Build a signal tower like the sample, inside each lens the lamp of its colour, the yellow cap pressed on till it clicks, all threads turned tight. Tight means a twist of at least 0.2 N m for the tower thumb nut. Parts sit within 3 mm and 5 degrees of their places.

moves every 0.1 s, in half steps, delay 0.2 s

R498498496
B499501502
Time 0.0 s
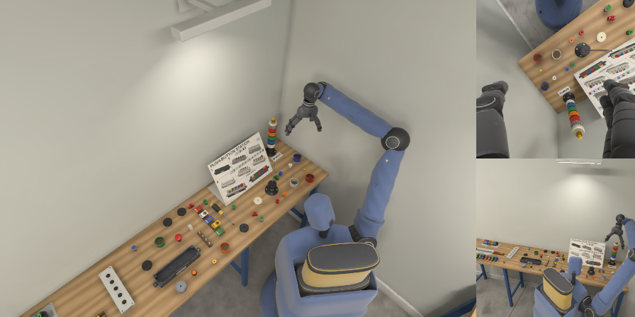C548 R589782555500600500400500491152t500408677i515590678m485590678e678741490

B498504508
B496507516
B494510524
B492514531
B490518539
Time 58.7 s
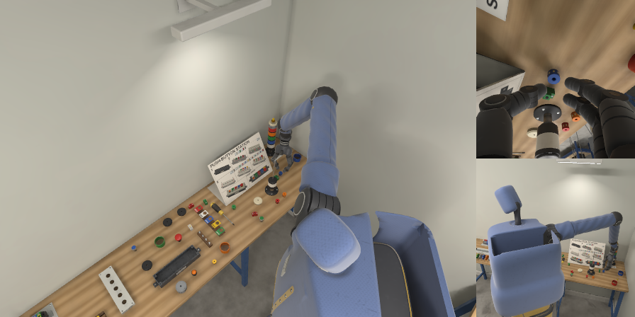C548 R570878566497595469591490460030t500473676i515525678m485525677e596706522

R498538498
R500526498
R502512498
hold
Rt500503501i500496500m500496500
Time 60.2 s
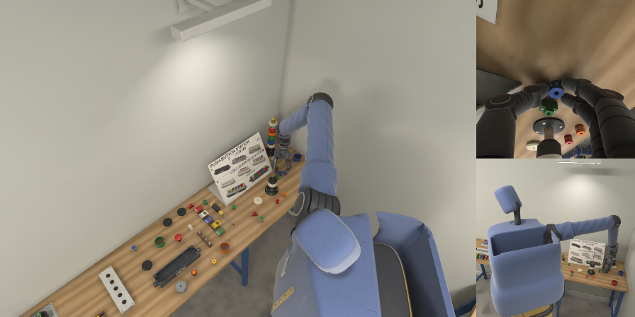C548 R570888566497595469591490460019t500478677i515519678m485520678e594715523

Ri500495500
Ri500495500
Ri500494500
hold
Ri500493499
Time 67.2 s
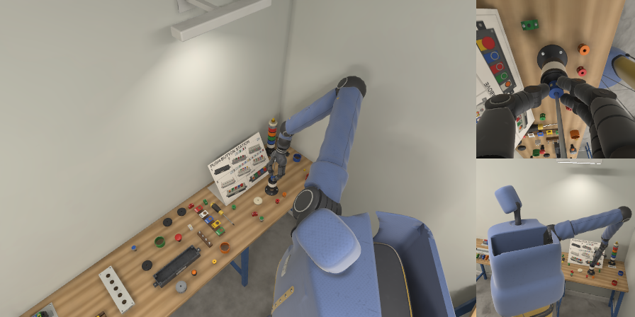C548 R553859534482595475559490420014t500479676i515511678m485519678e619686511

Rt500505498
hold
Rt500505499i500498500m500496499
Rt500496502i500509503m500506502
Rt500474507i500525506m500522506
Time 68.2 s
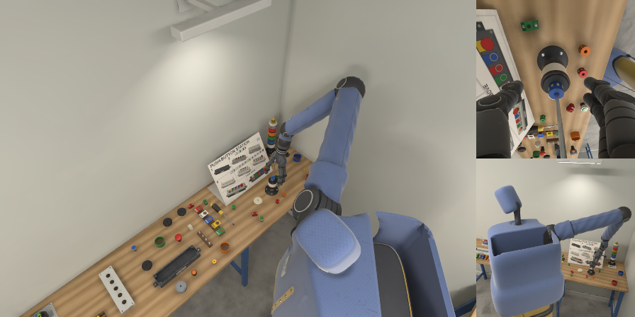C548 R553861534482595475559490420121t500425682i515567685m485569684e618687511

Rt500496498i500512496
R502496498t500502499i500501498m500500498
R511484505t500510499i500490499m500489499
R520468514t500511500
R522442517t500511499i500490499m500489499
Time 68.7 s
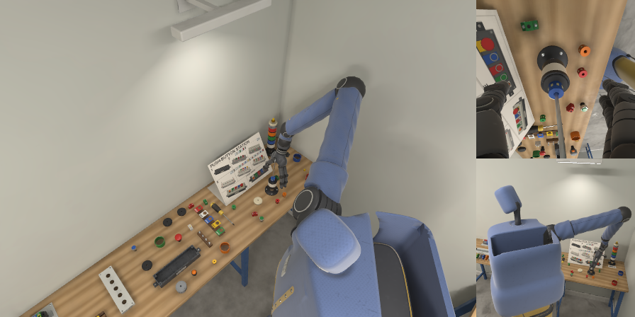C548 R553860534482595475559490420152t500411677i515587679m485588678e618687511

R514420514t500508500i500489500m500489500e522464479
R486410498t500506500i500489500m500488500e522466479
R457412481500502500500t500505500i500488500m500487500
R432426470500512500500t500506500i500489500m500488500
R415446462500524498500t500507499i500489500m500488500
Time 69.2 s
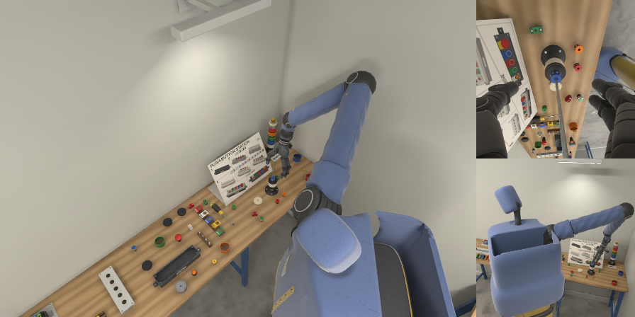C548 R554842536482595476558491419119t500427677i515569678m485568678e624677505

R406466457500532498500t500508499i500488500m500488500
R400478456500534500500t500508500i500488500m500488500
R400492456500536500500t500509500i500488498m500488495
R400500454500536500500t500509500i500489492m500490492e479552527
R399508452500536498500t500510500i500495497m500494494e470562534
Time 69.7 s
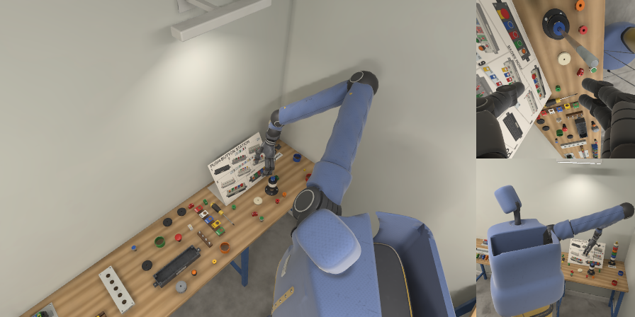C548 R530831526478596482536491407091t500437677i515551678m485550678e626676504

R400512456502536498500t500509500i500496495m500498497
R402518453502534498500t500512494i500499498
R402520455502534500500t500502500i500497498m500498499
R402522455500534500500t500509500i500493498m500493499
R404524457500532498500t500503498i500499500m500499500
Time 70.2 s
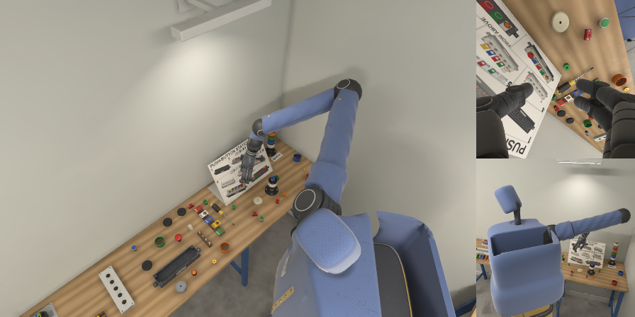C548 R505835516476596490506491401068t500451676i515542672m485542671e617691513

R404526459502532498500t500510496i500496499m500496499
R402528457502532498500t500512496i500494499m500494499
R404528457500532498500t500498497i500503500m500503501
R404528457500532498500m500505501
R402528459502532498500
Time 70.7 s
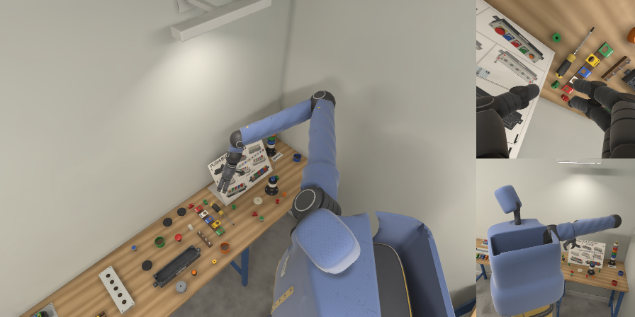C548 R478843506476597498475492403052t500462672i515536670m485536670e596712522

R402528459502530498500t500497499i500503500m500503500
R402528459500530500500
R405530461500530500500e392576491
R405532461500530498500
R403530461502528498500
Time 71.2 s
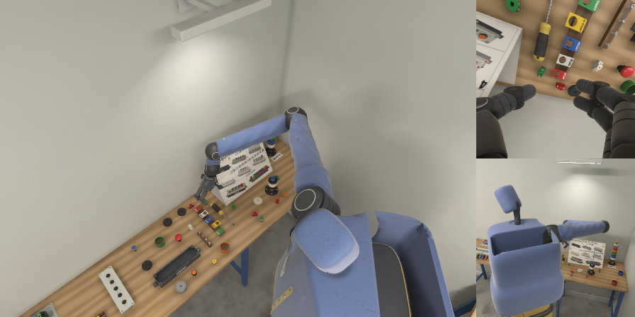C548 R449853494478597505446492417062t500457669i515541671m485541671e568737525

R405532461502528498500
R405532463500528498500
R405534463500530498500
R407536465500530500500
R407540465500530500500e393544450
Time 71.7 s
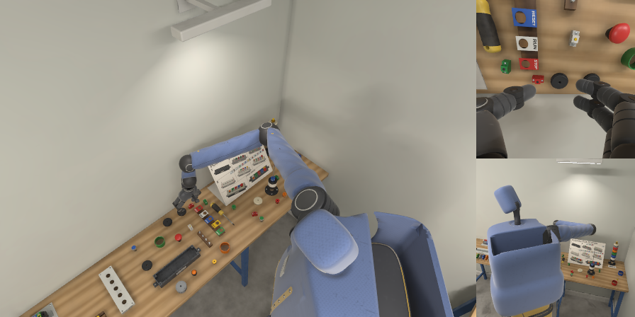C548 R422862485483598510425493434062t500457669i515541671m485541671e537756518

R409542467500530500500e391522451
R416546468500528500500e399520450
R428550472500528500500e415530448
R453546481500520500500
R479532492
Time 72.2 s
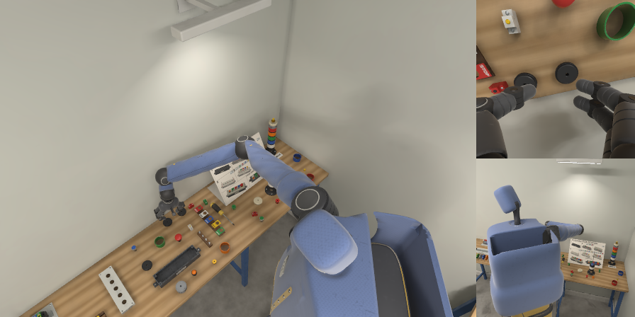C548 R399873477487598513411494455062t500457669i515541671m485541671e508766505

R496516498502502502500
hold
R502498498
hold
hold
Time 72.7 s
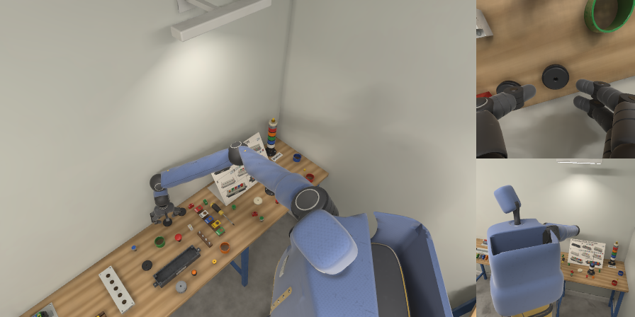C548 R392881475489598514407494464062t500457669i515541671m485541671e500770499

hold
R503506496
R503518494
R503530492
R503534492
R501528494
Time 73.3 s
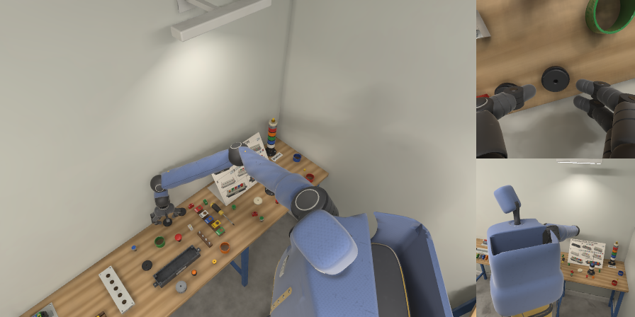C548 R392884475488598514407494464062t500457669i515541671m485541671e500771498

R502518498t500502498i500496494m500496494
R502510500t500509491i500489489m500489489
R502508500t500508495i500499500m500499500
R500508500t500504498i500500502m500500502
R500508500t500498499i500498497m500498497
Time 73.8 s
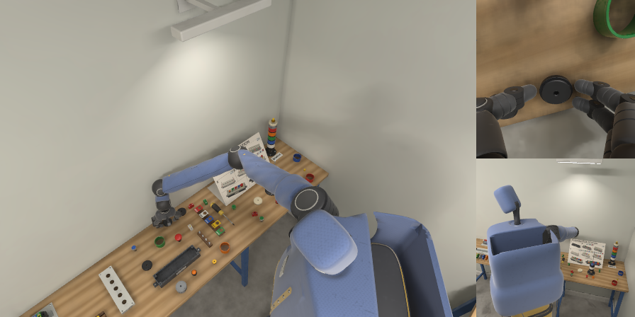C548 R392891474489598514407494464058t500458668i515538667m485538668e500775496

Rt500499497i500497493m500497493
Rt500500496i500498494
Rt500501498i500498498m500498498
Rt500497503i500494499m500497499
Ri500495500m500495500
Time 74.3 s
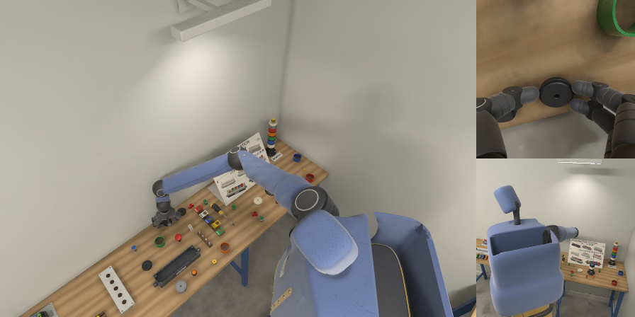C548 R392893474489598514407494464048t500463661i515533661m485533661e500776496

Rt500501501i500500499m500499500
Rt500505499i500501499m500499499
Rt500506498
Rt500506497i500498500m500496499
Rt500505496m500495499
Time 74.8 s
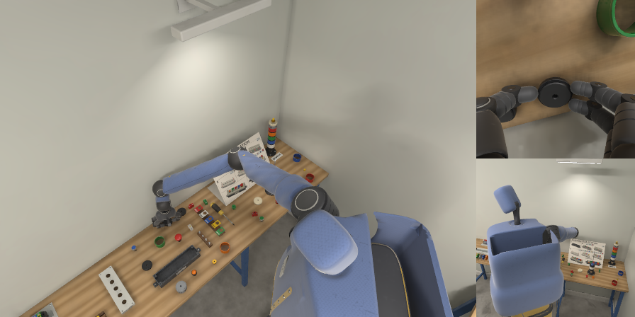C548 R392893474488598514407494464047t500462662i515531660m485532661e500776496

hold
Rt500503498i500496499
hold
R502494498
R506484497
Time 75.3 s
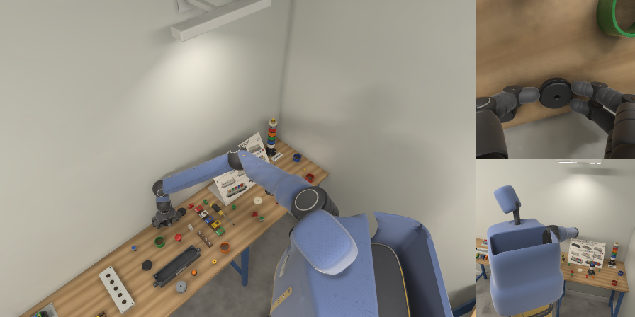C548 R392893474488598514407494464045t500465659i515532660m485533661e500776496

R512468499
R531452504
R560442511
R585442516e566464548
R597450518e574462549
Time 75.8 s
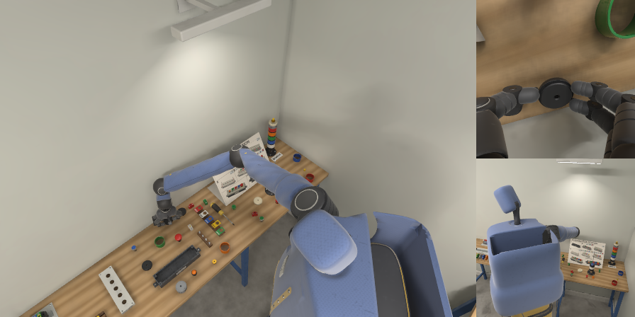C548 R394889474488598514407494464045t500465659i515532660m485533661e503773499

R603456520
R607462519
R605466520498502498500
R607470519498504498500
R607472519
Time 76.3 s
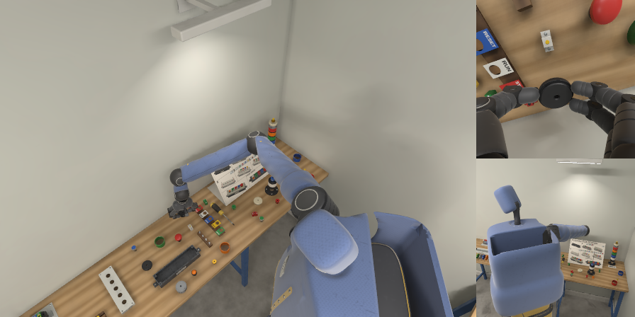C548 R421875480488598515407494464045t500465659i515532660m485532661e525763512

R609472521500504498500
R609474521500504498500
R611476521500504498500
R611476521
R609478519498504500500
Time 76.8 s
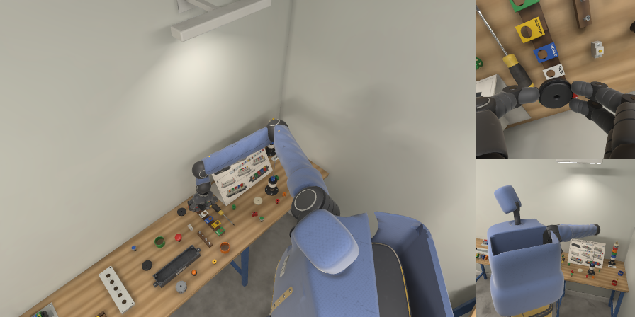C548 R450868486488598515406494467045t500465659i515532660m485532661e550751521

R607478521498504500500
R607478521500504498500i500497499m500495497
R609478521500504498500
R609480521500506500500
R609480521498506500500
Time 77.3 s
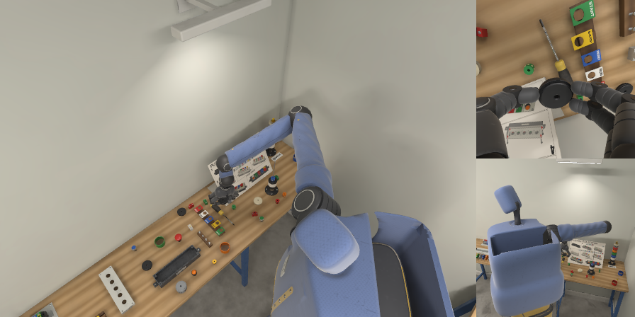C548 R479862492489598515405494470045t500465659i515532660m485532661e576733525

R609480521498504500500e585416486
R610480523500504498500e586414478
R607480521500506500500e576412475
R612480523500506498500e573410469
R608478525498508500500e570410465
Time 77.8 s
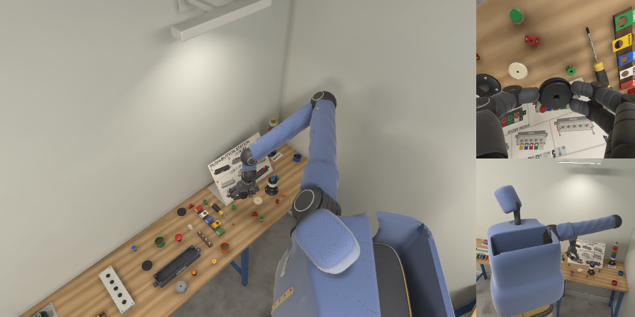C548 R508857499490598516403494475045t500464659i515532660m485533660e599710521

R610482523498508500500e568418462
R608480525500508500500e562420460
R608484527500508500500e555428457
R607482533500510500500e553432455
R605484538500510500500e545440458
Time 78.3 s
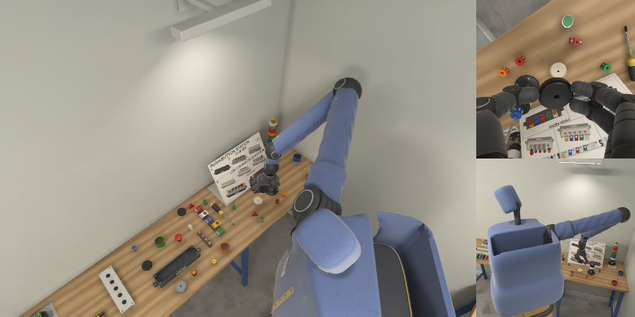C548 R538853506491598516402494482045t500464659i515532660m485533660e617687512

R604488542500512500500e542450461
R599492549500512500500e536462465
R594496557500514498500e529472472
R585500568500514498500
R576506579500514500500
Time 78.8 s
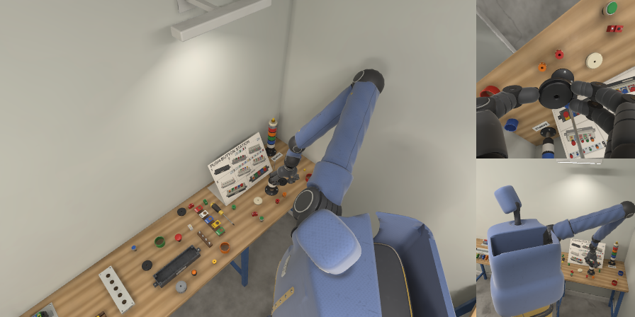C548 R564850515492598517401494491045t500464659i515532660m485533660e630671500

R565512587500514500500
R555518590500512500500
R546522595500512500500e490536521
R538526598502510498500e489544526
R532526599502510498500
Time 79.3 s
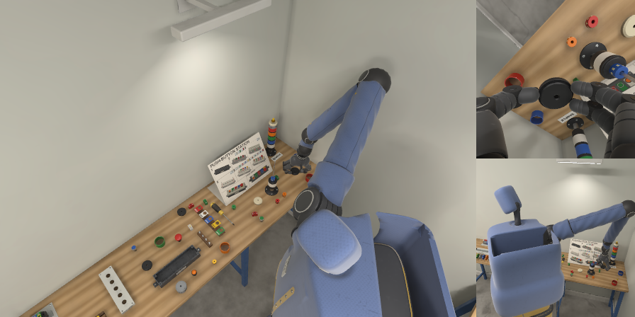C548 R585852536494598517400494504045t500464659i515532660m485533660e633669498

R530528599502510500500
R526530600502510500500
R522532600502508500500
R520534600502508500500
R520538600502508498500
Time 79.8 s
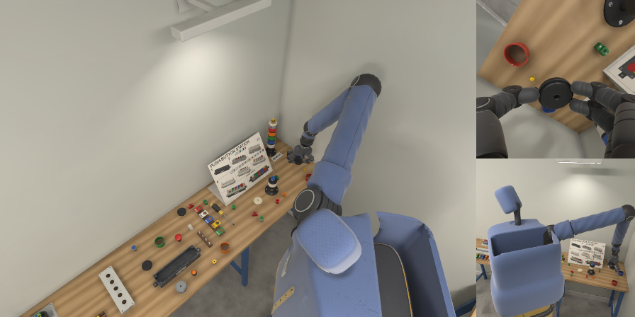C548 R595860564496598517401494513045t500464659i515532660m485533660e629680504

R517540595502508498500
R513542587502508500500
R511540571502508500500
R506534546
R502520520504502500500
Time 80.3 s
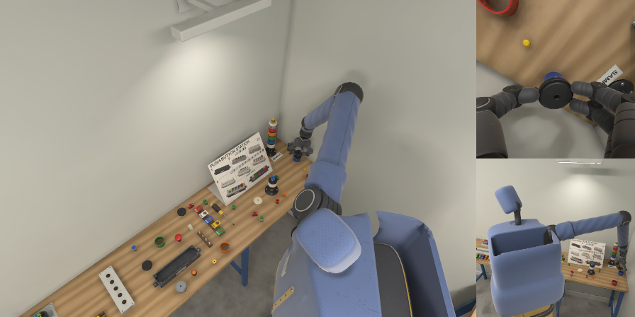C548 R601873594498599517403494522045t500464659i515532660m485533660e618697514

R500506504
hold
hold
hold
hold
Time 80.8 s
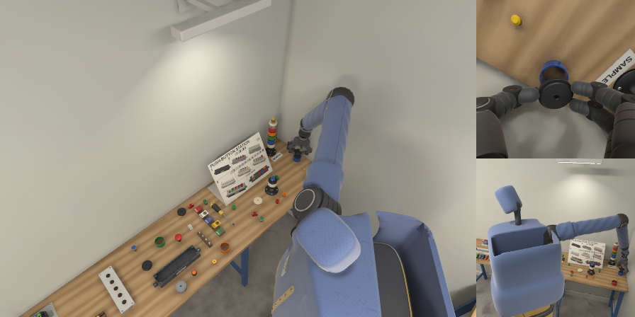C548 R602878601498598518403494524045t500464659i515532660m485533660e613703516

hold
R500498498
R500498496
hold
hold
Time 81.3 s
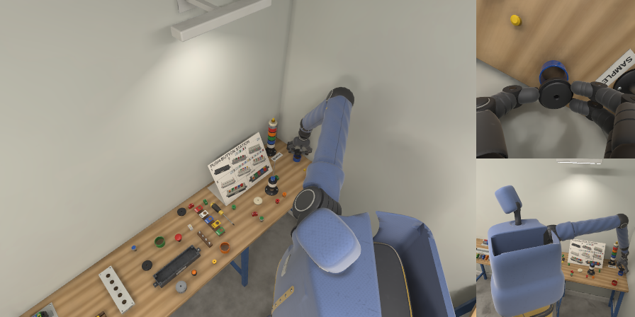C548 R602879601498598518403494524045t500464659i515532660m485533660e613704517

R500496498
R500498498t500503500i500496499m500494498
R499506492t500504500
R499516488m500493497
R499524488t500505499
R501526492
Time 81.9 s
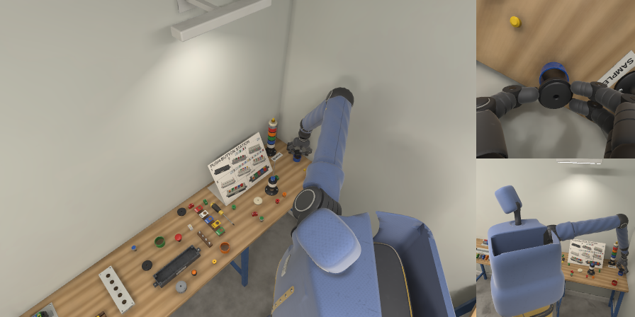C548 R602880600498598518403494524046t500464660i515531660m485532660e612704517

R502520496
R500512496t500504499i500498499m500495498
Rt500501500i500499500m500498500
R503492496t500499501i500501500m500501500
Rt500498503i500502500m500502500
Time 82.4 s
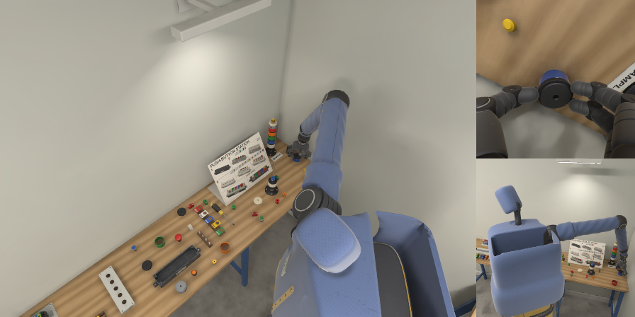C548 R602886599498598518403494524046t500464660i515531660m485532660e609708518

R502496498502502500500t500497505i500504501m500504502
R500504498510502501500t500495507i500505503m500505504
R500508500518502502500t500498506i500509510m500504507
R502510498524502501500t500496505m500504507e496516502
R502510498524502501500t500498502m500504506e494518503
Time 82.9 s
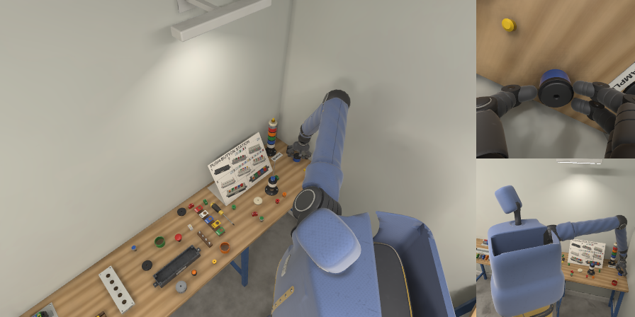C548 R602886599498598521403493524053t500460665i515535661m485536662e610708518

Rt500496502e491520505
R500500498506500501500t500498501
Rt500502498
Rt500505496i500495494m500495494
Rt500507490i500494492m500495492
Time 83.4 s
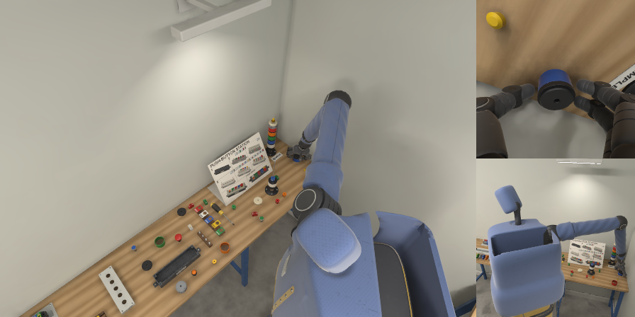C548 R602889599498593536404488524065t500455671i515542670m485542670e611709518

Rt500505492m500495492
Ri500496495m500496495
Ri500495497m500495497
Rt500498505i500500499m500500499
Rt500499506i500500501m500500501
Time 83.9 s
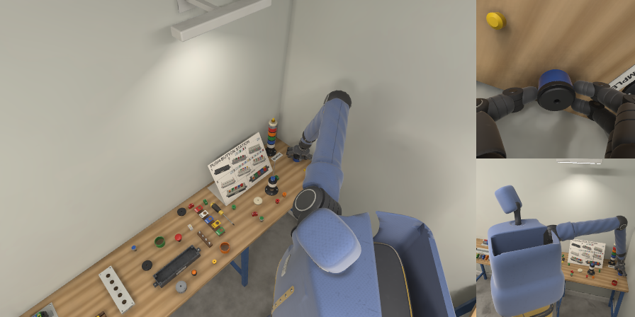C548 R602889599498593536404488524051t500462661i515535662m485535661e611709518

Rt500503504i500499501m500499501
Rt500505501i500497500m500497500
Rt500506496i500495497m500494497
Ri500495497
hold
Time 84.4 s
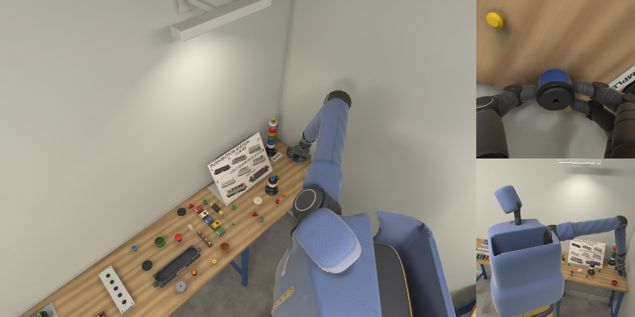C548 R602889599498593536404488524050t500462666i515534662m485534662e611709518

Rt500506496i500496498
Ri500496499
hold
hold
R502494496
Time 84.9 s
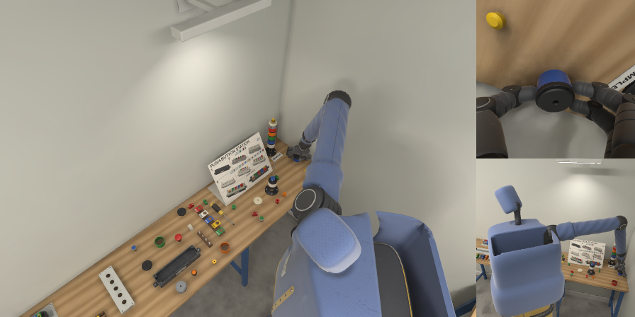C548 R602889599498593536404488524048t500462663i515533660m485532660e611709518

hold
hold
R500496498
hold
R498486496
R497470494t500505499
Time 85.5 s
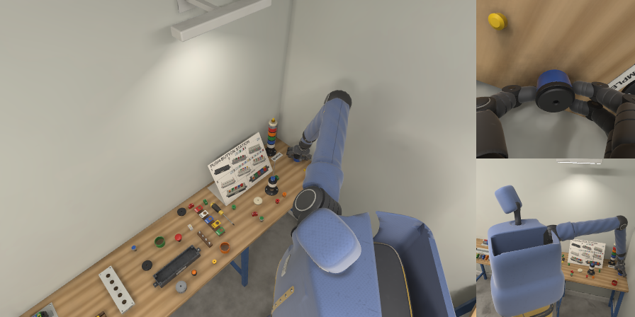C548 R602888599498593536404488524048t500462663i515533660m485532660e611708518

R492446485500498500500
R483422474500494500500
R475406463500490500500
R470404455498490500500
R466404454498490500500
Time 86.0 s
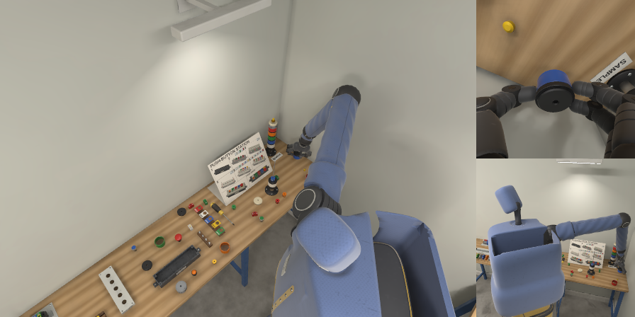C548 R600876595497593536403489521049t500461663i515533660m485532660e618699514

R462406452500488500500e534442468
R462408450500488500500e534444466
R462408450498488502500
R461408448498486502500
R461410446498486500500
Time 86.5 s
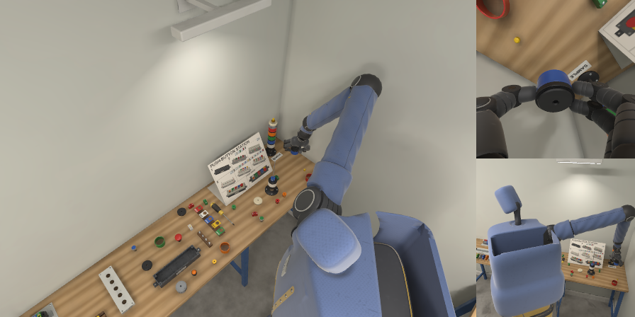C548 R591853584494593536401489512049t500461663i515533660m485532660e630679503

R460410448498486500500
R460410448498484500500
R460410448498484502500
R461410446500482500500
R461410446500480500500
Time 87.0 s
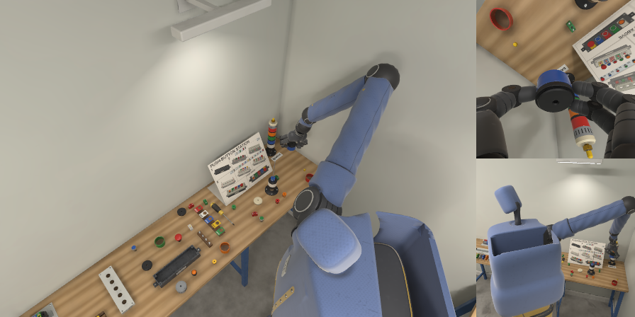C548 R580829570489593534401489498049t500461663i515533660m485532660e636660491

R459410447498480500500
R457414445498478502500
R455418443498474502500
R450426438498472500500
R445440428500470500500
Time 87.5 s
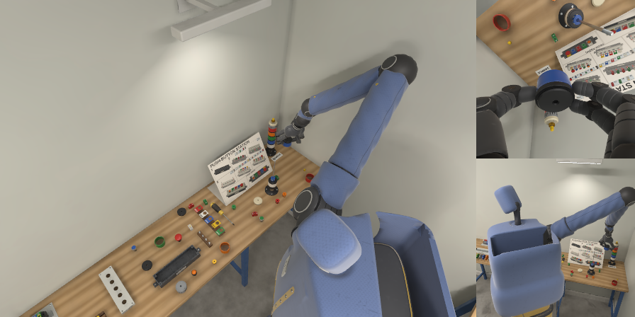C548 R568803554482593532403489478049t500461663i515533660m485532660e639643477

R443466426500474500500
R447500430498482500500
R457524447498488502500t500505499i500495498
R474534469
R490526485
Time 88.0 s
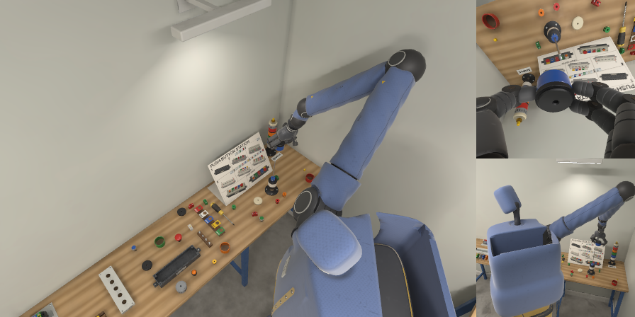C548 R554794536476593527410489457049t500461663i515533660m485532660e639635470

hold
hold
hold
hold
R498516498
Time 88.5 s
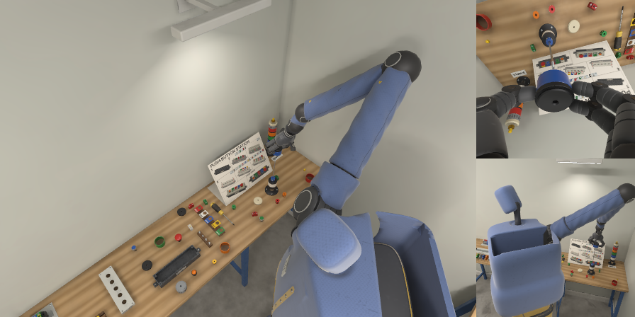C548 R552799533475593526411488456048t500461663i515532660m485532659e639638473

R498538498
R496556498
R494564497
R495558495
R497544494
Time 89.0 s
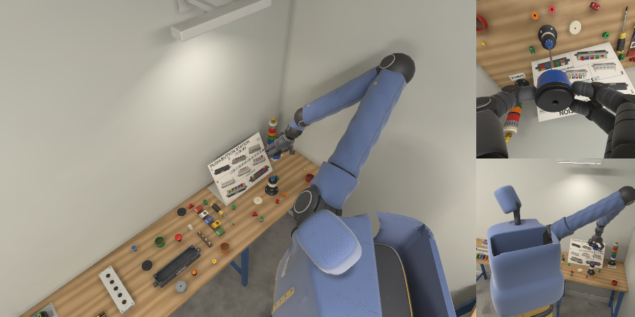C548 R551809533475593526411488456048t500461663i515532660m485532659e638643478

R499528494
R500520496
R500522498
R500532500
R502550500
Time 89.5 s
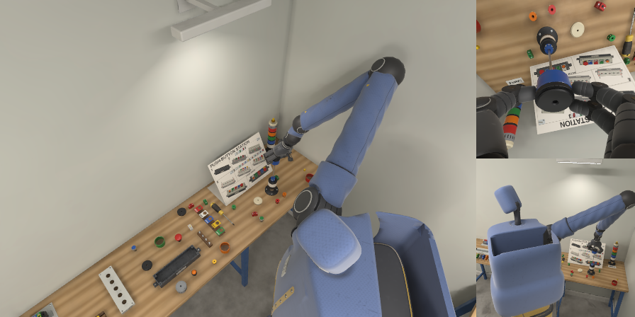C548 R551819533475593526411488456048t500461663i515532660m485532659e635651486

R500564498
R500570498
R502570496e479560543
R502570496e479562541
R502570496e479560539
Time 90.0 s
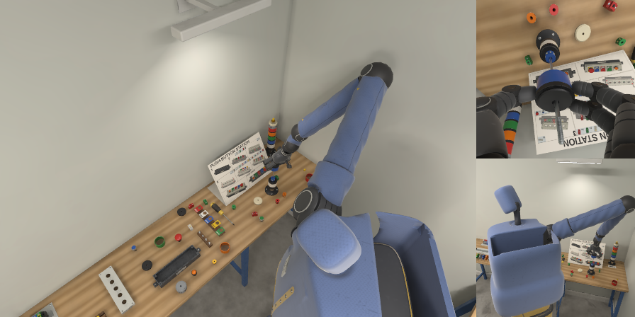C548 R551834533475593526411488456048t500461663i515532660m485532659e631661495

R500570496
R500568496
R502562498
R502550498
R502534496
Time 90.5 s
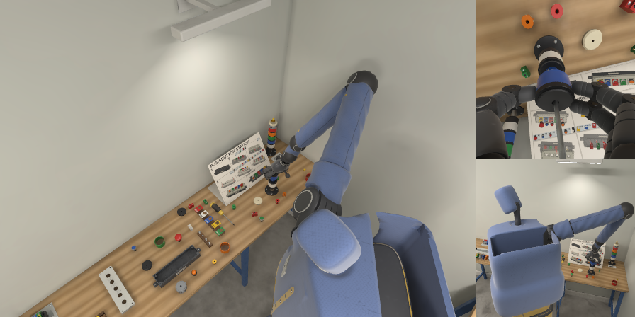C548 R551855533475593526411488456048t500461663i515532660m485532660e625676504

R502518496
R502506498
hold
hold
Rt500504499i500496499m500496499
